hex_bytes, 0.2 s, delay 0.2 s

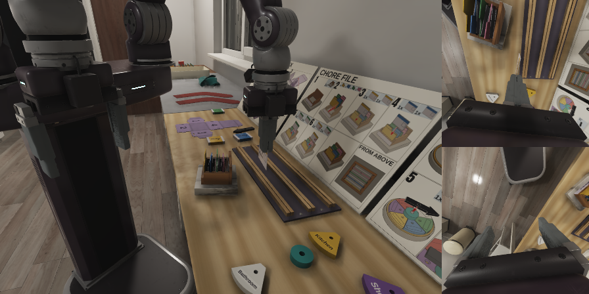R -193 161 310, 0 100 0, 62 0 79, 94. L 97 220 457, 2 100 0, 99 -2 13, 0. Base. Camera 1140, 0 44 90, 100 0 0

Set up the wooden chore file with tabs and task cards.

80080080080080080000090864B7F47ED8118BEFFF800800800
